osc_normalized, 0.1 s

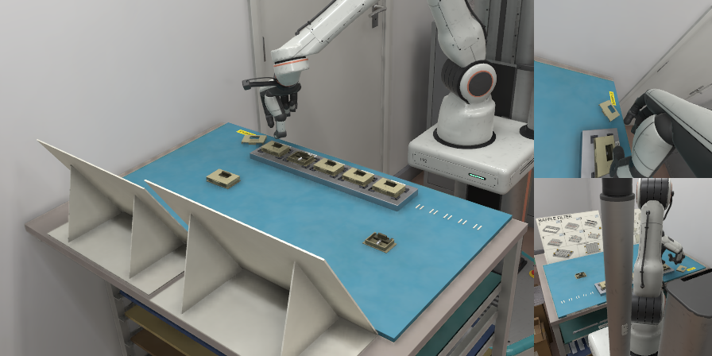R 408 -405 73, 0 -2 -100, -57 -82 1, 33, tips 21 29 161, 22 104 162, 9 62 106, -14 57 93, -30 55 85. Base. Camera 1662 766 904, -62 -60 -50, -66 74 -7

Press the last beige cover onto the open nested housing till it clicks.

[-0.014, -0.140, -0.042, 0.004, -0.001, -0.170, 0.52, 0.007, 0.000, 0.000, 0.000, 0.000, 0.000, 0.000, 0.000, 0.000, 0.000, 0.000, 0.000, 0.000, 0.000, 0.000, 0.000, 0.000, 0.000]
